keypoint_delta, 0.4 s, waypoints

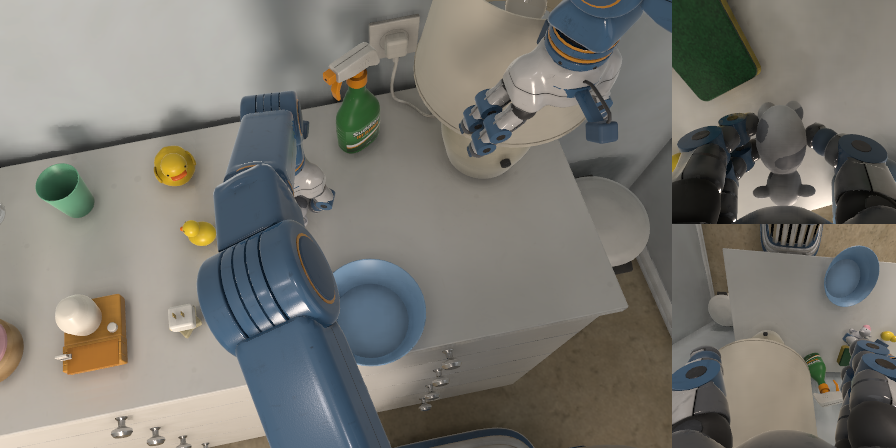R 191 545 371, -3 100 1, -98 -3 -20, 115, tips 0 -72 116, 15 70 117, -15 70 117. L -111 837 429, 2 100 -2, 98 -3 -20, 39, tips 0 30 116, 15 -31 117, -15 -32 117. Camera 898, -5 91 42, 100 6 0

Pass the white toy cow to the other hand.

R543563468402524526428437497t500500500 L490467507565467480599495453t500497499i500502500m500504499
